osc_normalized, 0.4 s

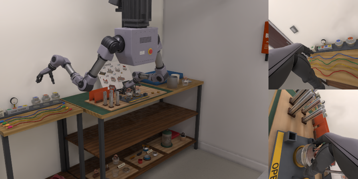R 463 -383 85, 31 -27 -91, 66 75 0, 88, tips 15 -3 125, 25 100 126, 5 100 125, -15 99 122, -38 94 107. L 578 428 327, 12 -3 -99, -83 -55 -9, 96, tips 15 12 123, 26 -105 124, 5 -106 125, -16 -106 122, -40 -102 103. Base. Camera -1442 1532 897, 66 -69 -28, -72 -69 0

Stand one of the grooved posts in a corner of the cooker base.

[0.002, 0.002, 0.044, 0.000, 0.000, 0.000, -0.99, 0.000, -0.007, 0.000, 0.003, 0.018, -0.007, 0.000, 0.000, 0.000, 0.000, 0.000, 0.000, 0.000, 0.000, 0.000, 0.000, 0.000, 0.000, 0.000, 0.000, 0.000, -1.00, 0.000, 0.000, 0.000, 0.000, 0.000, 0.000, 0.000, 0.000, 0.000, 0.000, 0.000, 0.000, 0.000, 0.000, 0.000, 0.000, 0.000, 0.000]
